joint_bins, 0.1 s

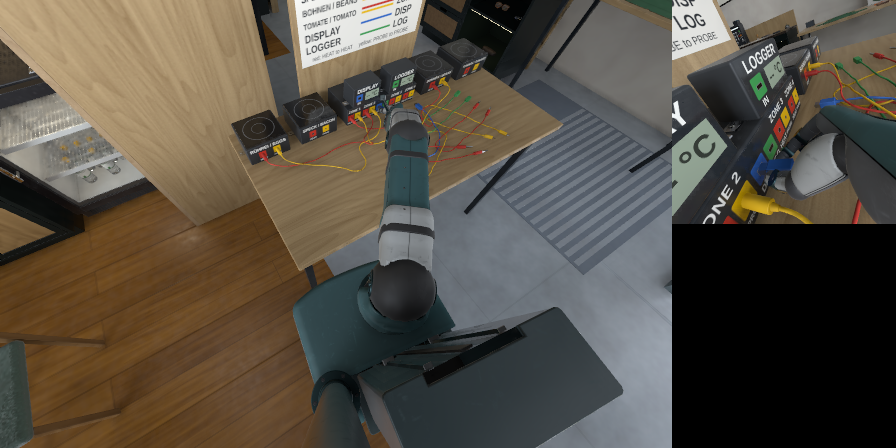R joints 31 81 48 -12 74, 807 -400 840, 84 18 -52, 15 -98 -9, 4, tips 16 35 124, 15 62 125, 6 45 63. Torso joints 646. Base. Head -22 62. Camera 0 149 1579, 43 -18 -88, -38 -93 0

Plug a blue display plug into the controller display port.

128 128 126 131 129 0 128 129 128 128 128 128 128 128 128 128 128 128 128 128 128
